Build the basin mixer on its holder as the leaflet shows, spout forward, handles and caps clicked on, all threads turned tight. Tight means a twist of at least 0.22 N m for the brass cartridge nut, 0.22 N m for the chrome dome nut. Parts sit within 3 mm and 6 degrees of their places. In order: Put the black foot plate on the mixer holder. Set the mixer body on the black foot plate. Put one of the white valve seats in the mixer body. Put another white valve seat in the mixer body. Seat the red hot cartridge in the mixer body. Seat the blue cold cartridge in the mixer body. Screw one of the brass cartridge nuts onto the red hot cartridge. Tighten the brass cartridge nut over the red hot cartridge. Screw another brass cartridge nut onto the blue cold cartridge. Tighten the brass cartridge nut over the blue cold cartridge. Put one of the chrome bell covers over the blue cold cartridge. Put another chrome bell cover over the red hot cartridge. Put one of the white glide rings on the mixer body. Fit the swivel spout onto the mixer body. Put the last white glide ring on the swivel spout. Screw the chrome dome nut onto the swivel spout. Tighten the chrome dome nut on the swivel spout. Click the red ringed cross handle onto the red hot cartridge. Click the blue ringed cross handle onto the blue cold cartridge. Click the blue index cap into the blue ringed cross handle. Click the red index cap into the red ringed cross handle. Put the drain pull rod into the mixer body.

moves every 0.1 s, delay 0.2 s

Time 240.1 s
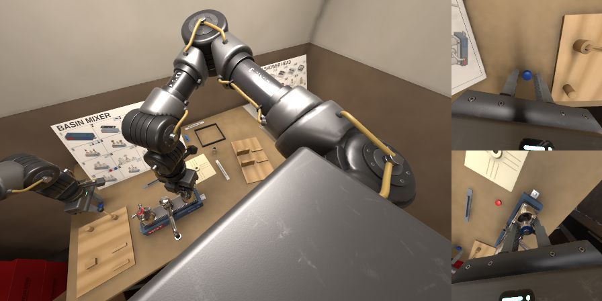C553 R464629302500600500596500473030e490533350 L370661298500600500526500403033e372554248

hold
hold
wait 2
R500505500
R500511500e497506499
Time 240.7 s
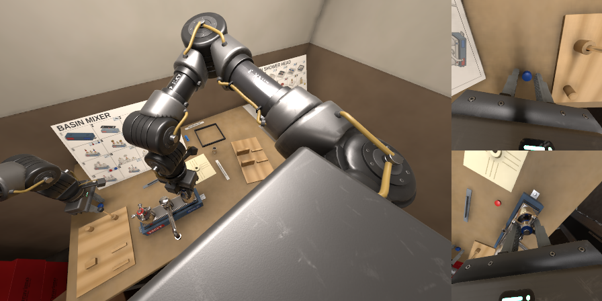C553 R464630302500600500596500473030e490534350 L370661298500600500525500403033e372554248

R501513500
R501512500
hold
R500512500
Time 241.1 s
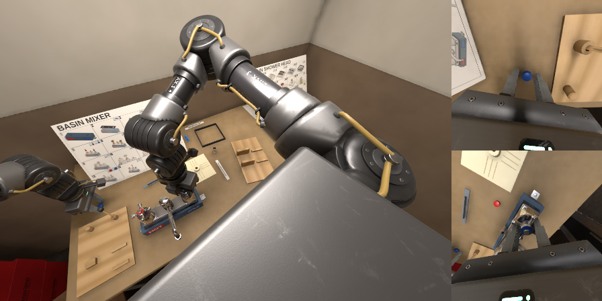C553 R464632302500600500596500474030e489535350 L370661298500600500526500403033e372554249

hold
hold
R500508500
R500505500
R500502500
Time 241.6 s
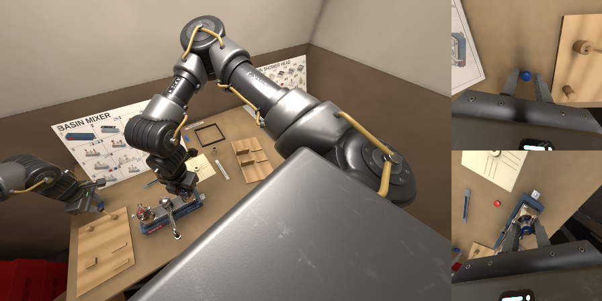C553 R463632302499600501596501474030e488535350 L370661298500600500525500403033e372554249

R500499500
R500498500
hold
hold
R500498500500500500510 L500500500500500500479
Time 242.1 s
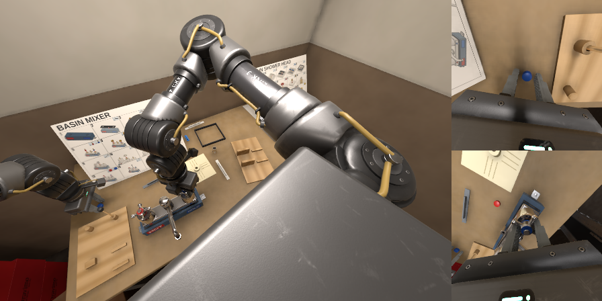C553 R464632302499600500596501474030e489535350 L370661298500600500525500403033e372554248

hold
hold
hold
hold
hold
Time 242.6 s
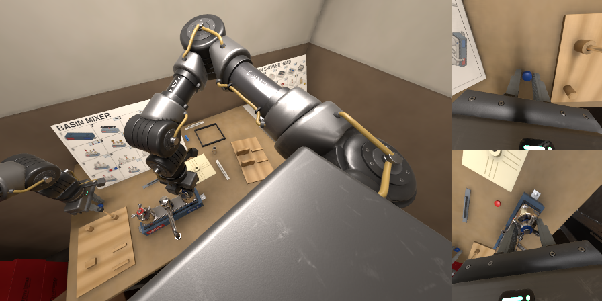C553 R464632302499600500596501474040e489535350 L370661298500600500526500403019e372554248

R501496500 L500495500500500500491
R501487500 L501485500
R502477502 L505470500500502500500
R505471505 L513455499500504500500
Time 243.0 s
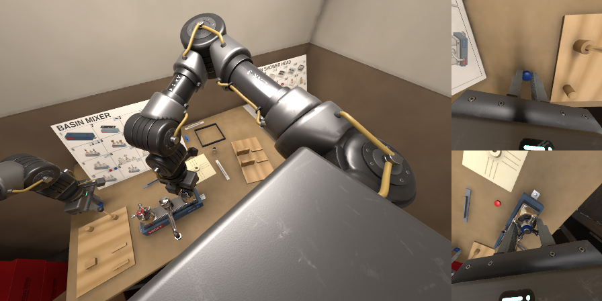C553 R464630302499600500596501474040e489534350 L370660298500600500525500403018e372554248

R513471514 L526452500500508500500
R524477527 L540460501500512500500
R531482537e551483523 L551471503499516500500
R535484541499500499500 L557478504499518500500
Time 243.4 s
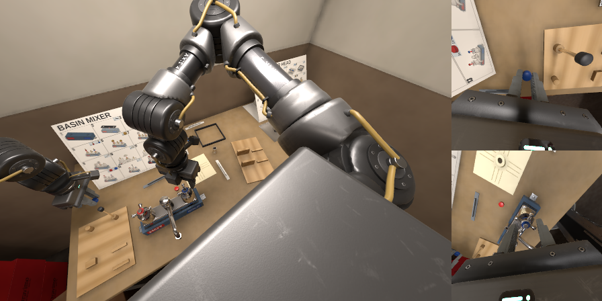C553 R467619306499600501596501474040e495526352 L377643298500600501518501402018e371542246

R535484541 L558481503500518500500
R535484540 L558482501500518500500
R534484540e562491512 L558481501500518499500e525481520
R534483540e561484504 L558482502499519499500
